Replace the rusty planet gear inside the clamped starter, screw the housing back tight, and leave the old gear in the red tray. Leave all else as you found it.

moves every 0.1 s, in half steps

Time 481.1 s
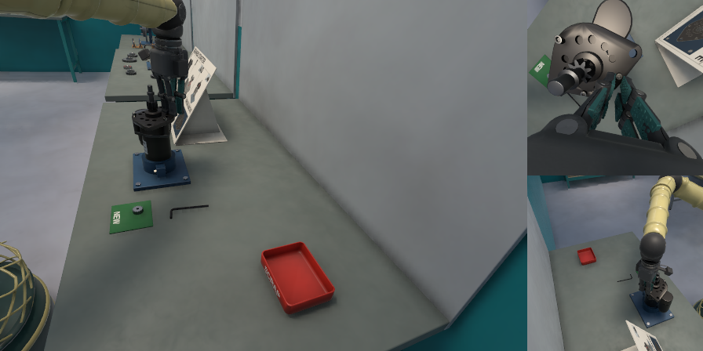C533 R443567437499600500554500584012e408500323

R481498497e497496492
R471498509e497494500
R461498516e498492511
R457498521e498490514
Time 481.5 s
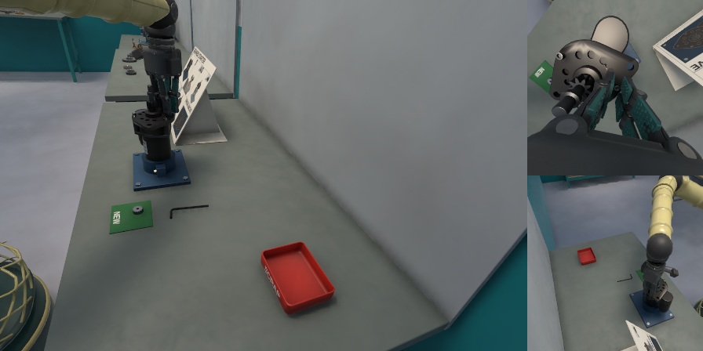C533 R437567440500600500555500584013e407498323

R459498522e500494516
R466498523
R480498520499500501500
R501498511
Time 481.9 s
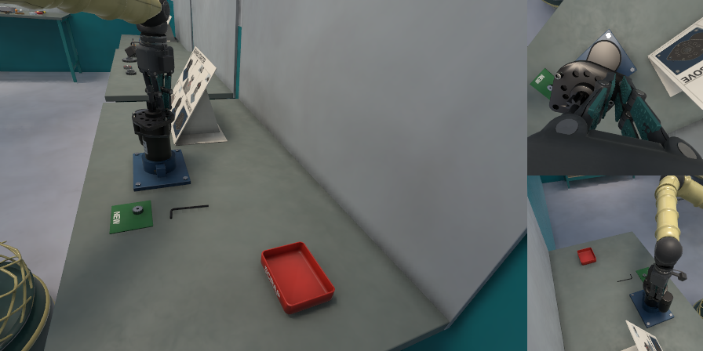C533 R432567444500600500555500584012e407497326

R517500502
R528500493
R537500485
R540500482
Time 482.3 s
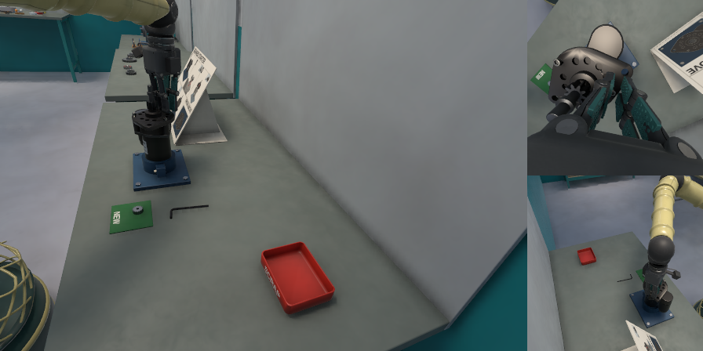C533 R438567441499600500555501583013e407498326

R539500481
R530500478e502510483
R522500482e502510480
R501500490
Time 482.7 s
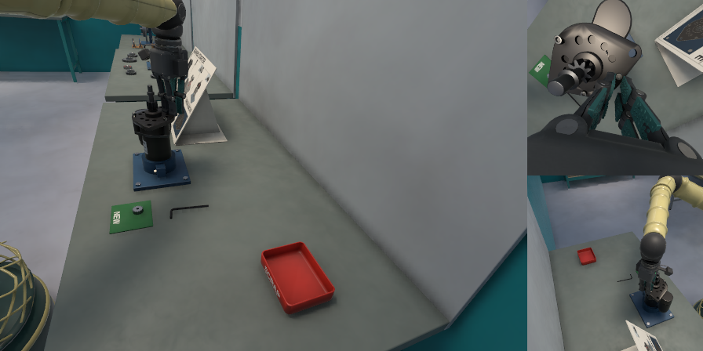C533 R443567437499600500555500584012e408500323

R481498497
R471498509
R461498516
R459498519
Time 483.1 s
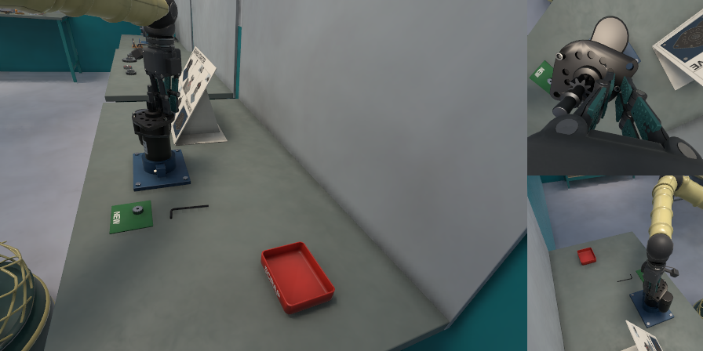C533 R437567440501600500555499584012e407498323

R460498521
R467498525
R476498521e503502518
R498498511
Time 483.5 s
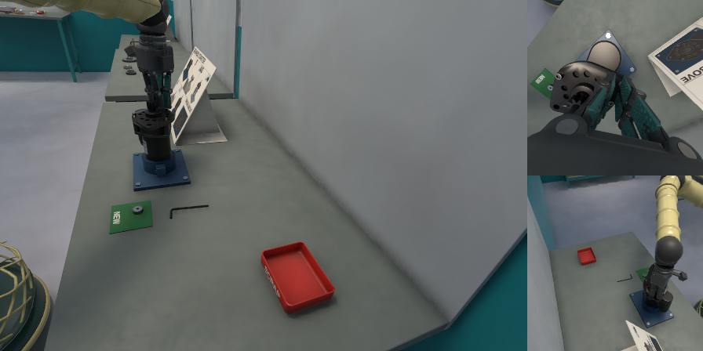C533 R432567444501600500555500584012e407497326

R519500503
R528500493
R535500485
R540500482
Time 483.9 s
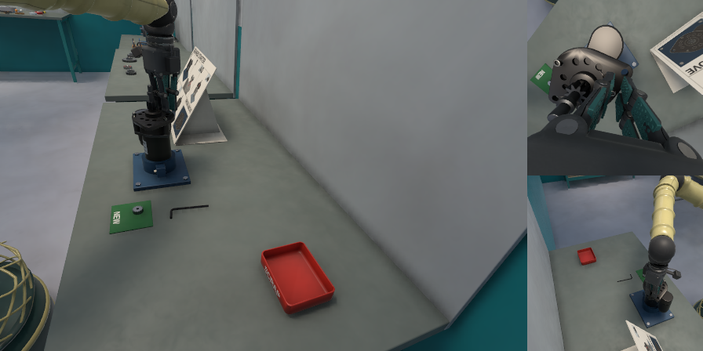C533 R438567441500600500555500583013e407498326

R541500481
R530500478e503510484
R522500482e503510481
R501502490
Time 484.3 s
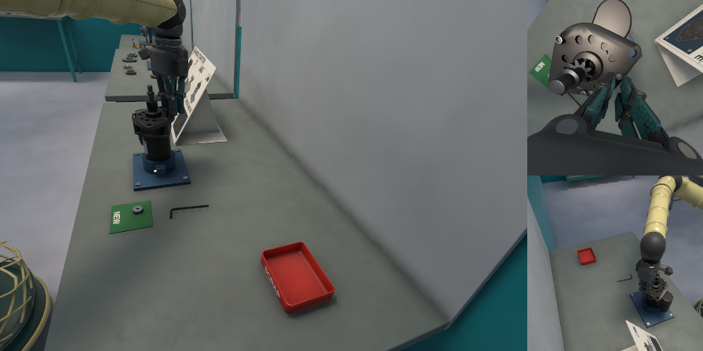C533 R443567437499600500555500584012e408500323

R480500498
R469498510
R463498518
R459498519
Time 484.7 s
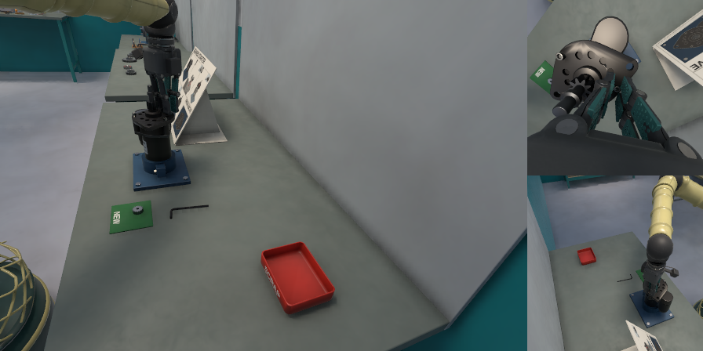C533 R437567440500600500555500584012e407498323

R460498521
R466498523
R479498521e503502518
R501498511
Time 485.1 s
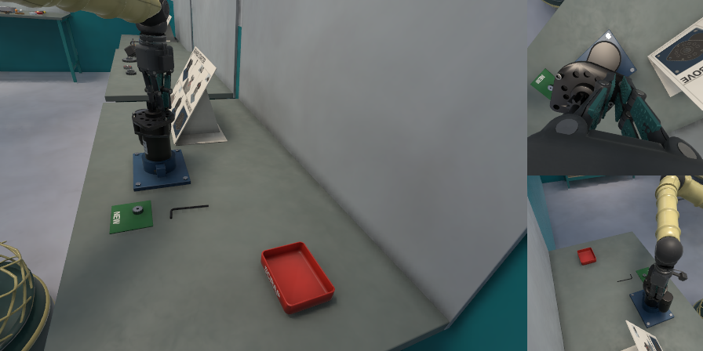C533 R432567444500600500555500584012e407497326

R520500502
R528500493
R533500487
R537500482
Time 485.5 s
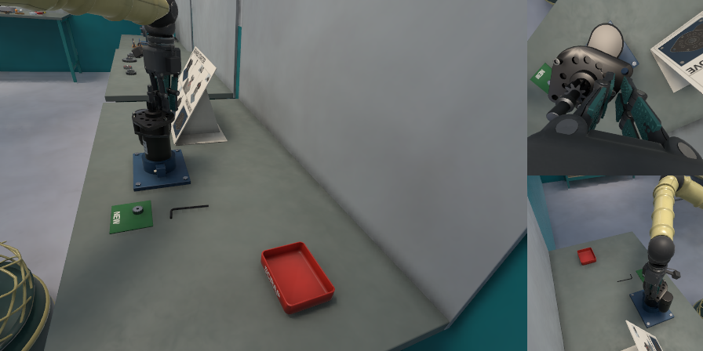C533 R438567441500600500555501583012e407498326

R537500482
R530500478e502508483
R517500483e502508483
R497500492e499504486
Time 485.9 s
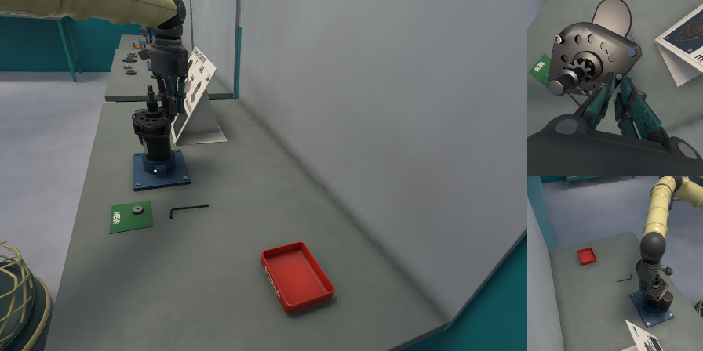C533 R443567437499600500555500584012e408499323

R480498498
R472498507
R465498515
R461498519
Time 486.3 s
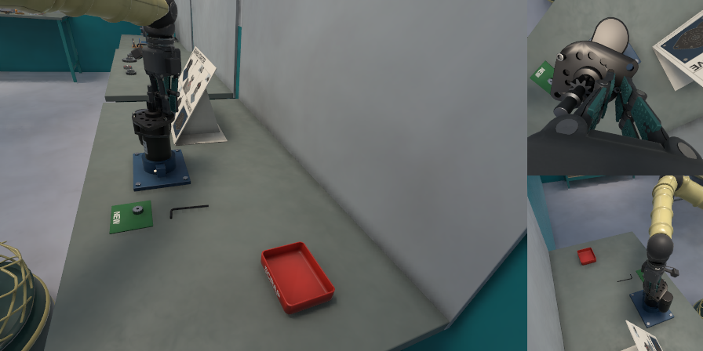C533 R437567440500600500555500584012e407498323

R460498521
R463498526
R470498524e503498521
R484496515e504502517
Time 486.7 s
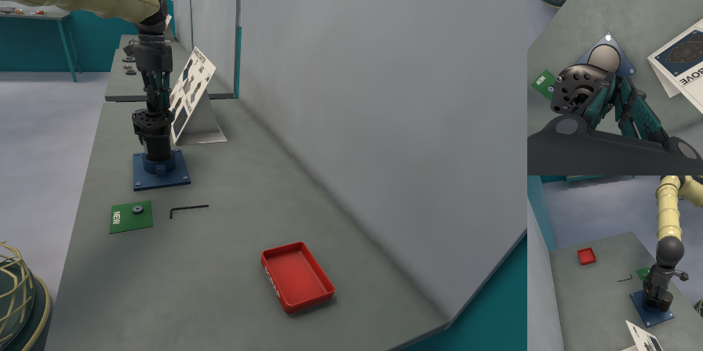C533 R431567445500600500555500584012e407496327

R495494509
hold
hold
hold
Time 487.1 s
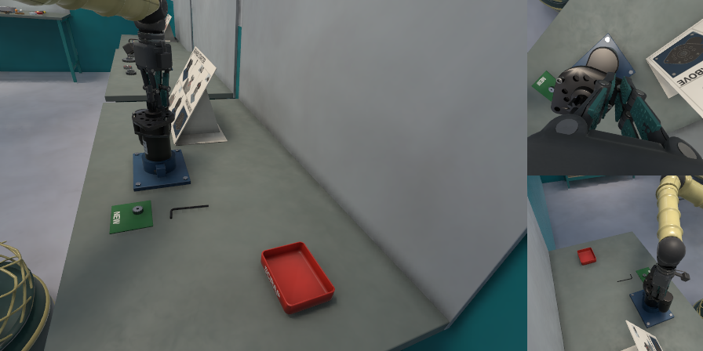C533 R430566445500600500555500584012e407496328

R500500500
hold
hold
R503484503500510500500
R510472504500522500500
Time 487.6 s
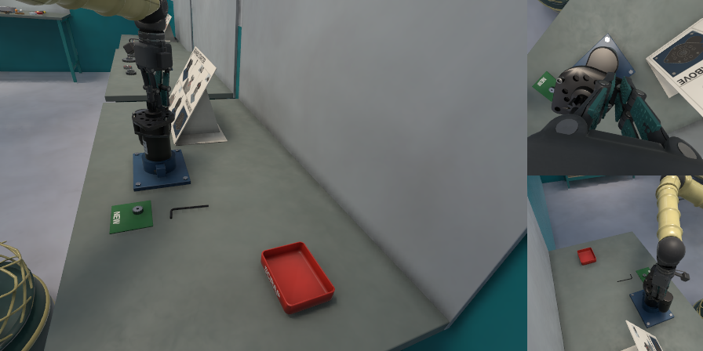C533 R431565445500600500557500582012e406496328

R521474503499542499500
R530484500499560499500e493486507
R535490494500566500500e495490503
R535496485500568500500e493488499
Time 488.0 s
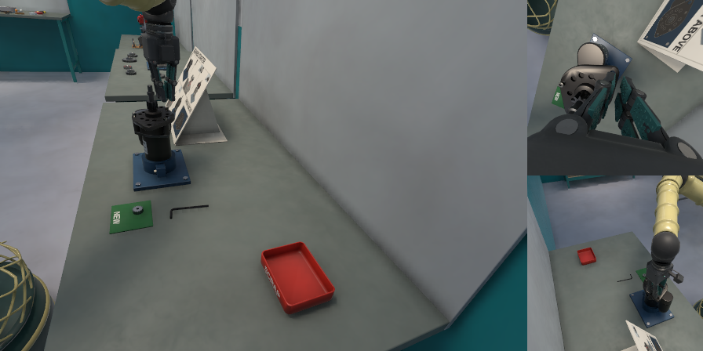C533 R436561445500600500581500559012e405492329

R530496481499570499500e491484495
R526498480499568499500e491484492
R524498476500568497500e489484488
R521500470500568497500e489486482
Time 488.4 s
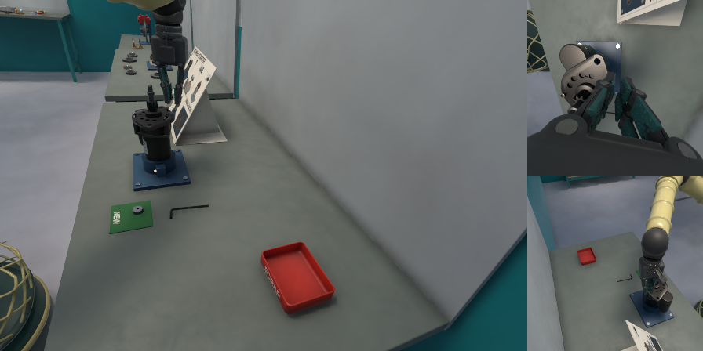C533 R443560440500600500600500504012e403489328

R515504465499568499500e489484479
R509506465499566499500e487484478
R502510470499558499500e488486481
R499512477500548500500e491490484
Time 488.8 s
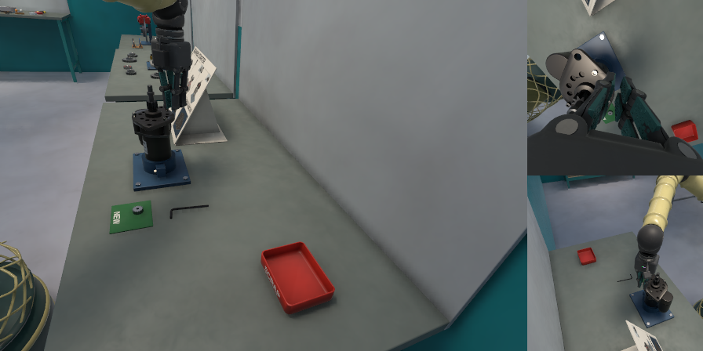C533 R446562433500600500590500457012e400486323

R498518487500528500500
R497522495
R497516500500502500500
hold
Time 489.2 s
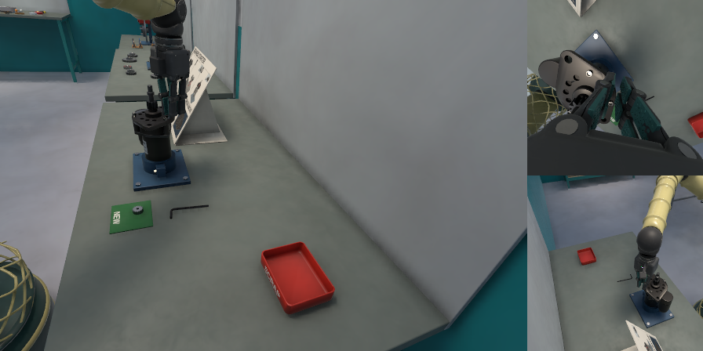C533 R445566431500600500584500445012e400486322

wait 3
R500500500
hold
hold
R497504495
R492508488
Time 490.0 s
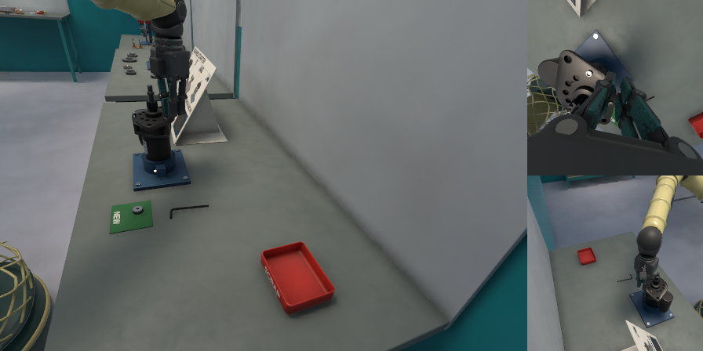C533 R445566431500600500584500445012e400486321

R495506482
R497502479
R491500474
R484500467e494502465
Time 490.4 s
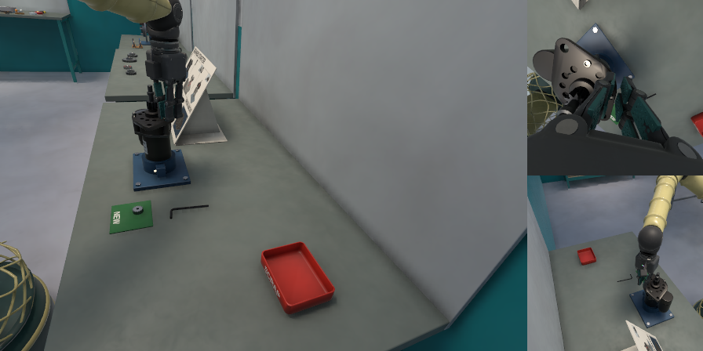C533 R444567428500600501584500445013e399486317

R478500462e492504461
R478500462e491502462
R477500472
R481502486
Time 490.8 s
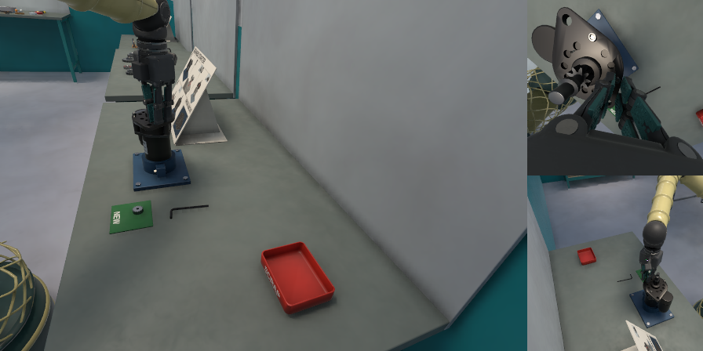C533 R439567420500600501584501445012e397486308

R489502504
R494500519
R506498529
R514498539
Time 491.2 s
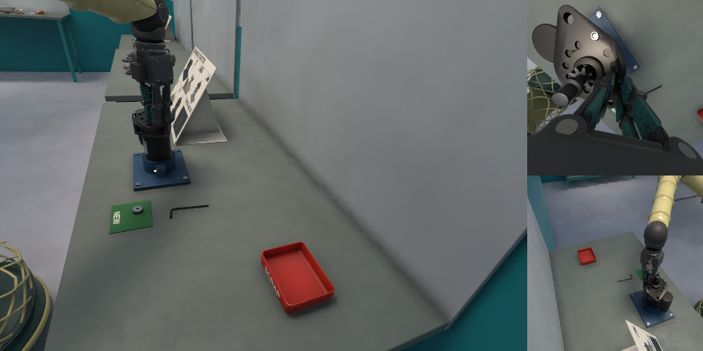C533 R439567421500600500583500445014e397485311

R517498544
R517498544500498500500e514506542
R520498534
R518498524
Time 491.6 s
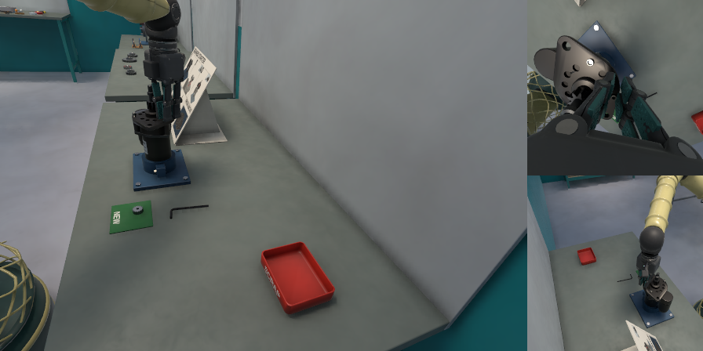C533 R443567428500600499584500445013e400486319

R509498505
R502498483
R492498469
R482498466
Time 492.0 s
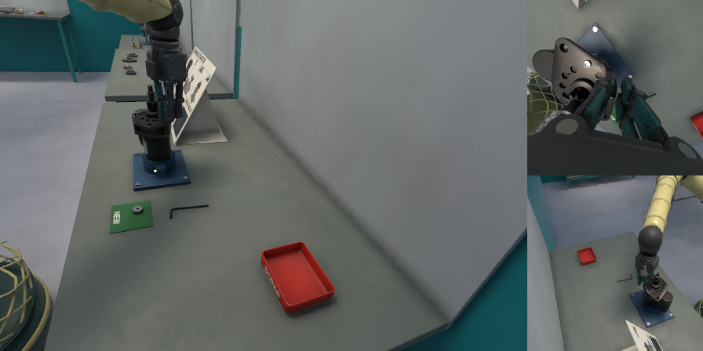C533 R444567428500600500584500445014e399486317

R478500462e492502458
R479500460e490504457
R478500470e492502469
R482498484
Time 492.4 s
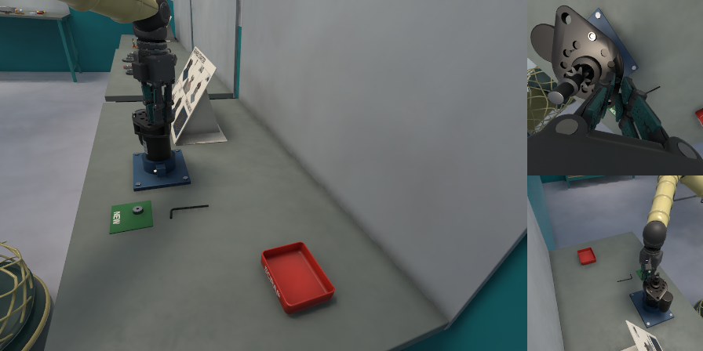C533 R439567420500600501584500445013e397486309

R488500505
R494500519
R505500531
R514500539
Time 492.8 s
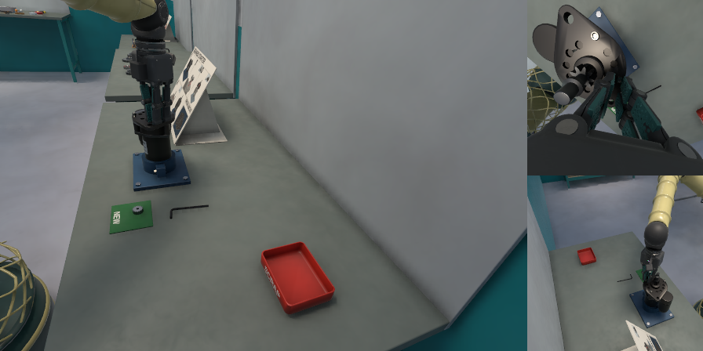C533 R439567421500600500583499445014e397485311

R518498543
R517498544
R520498534
R515500522e509512516
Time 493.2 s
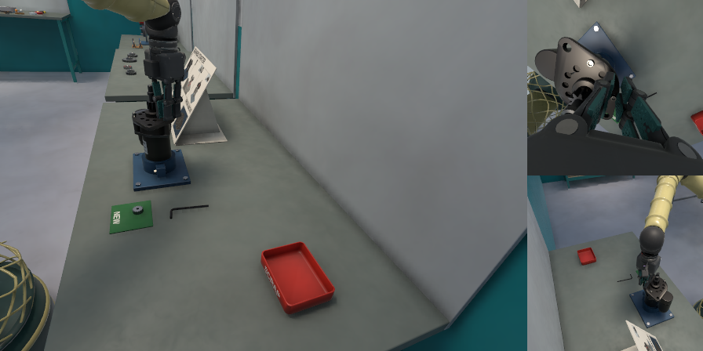C533 R444567429500600499584500445013e399485320

R507498501
R502498483
R493498472
R482500466
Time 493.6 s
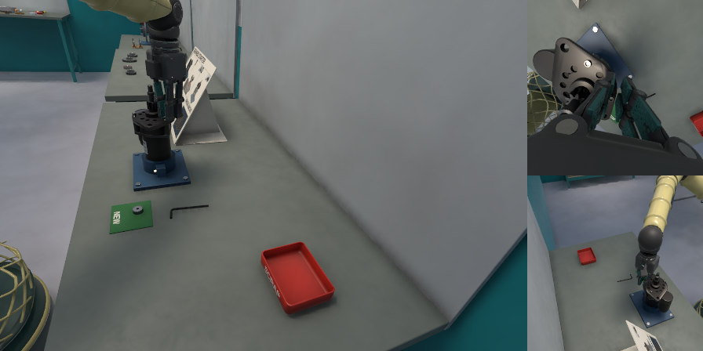C533 R444567427500600500584500445013e399486317

R478500462
R479500460
R478500470e494504468
R482500484
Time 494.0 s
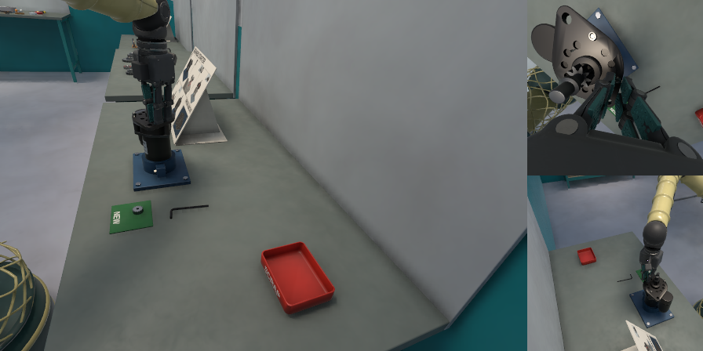C533 R439567420500600501584500445012e397486309

R488500505
R494500522
R506498532
R514498539
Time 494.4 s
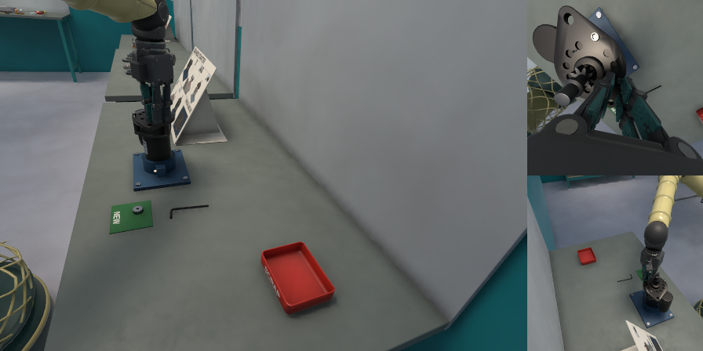C533 R439567422500600500583500445014e397485312

R517498542
R517498542
R520498534e512510529
R517500523
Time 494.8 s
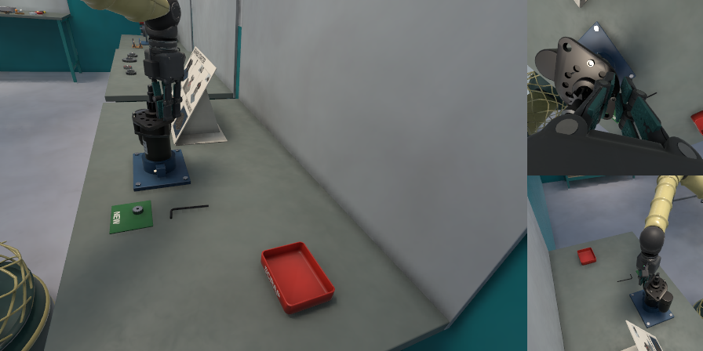C533 R443567429500600499584499445013e399485320

R507498501
R502496483
R493498472
R484500467
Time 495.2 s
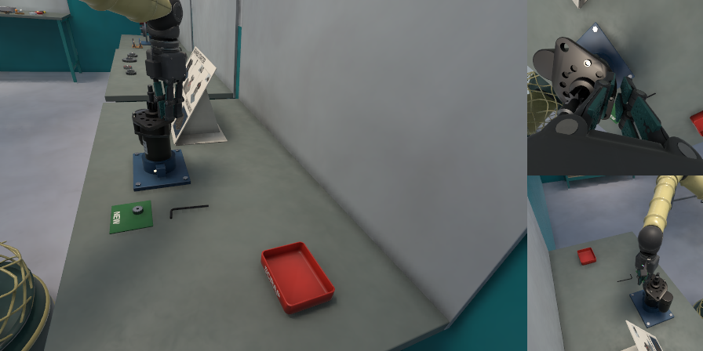C533 R444567427500600500584500445013e399486317

R479500463
R479500463e492502461
R479500473e495504469
R481500486
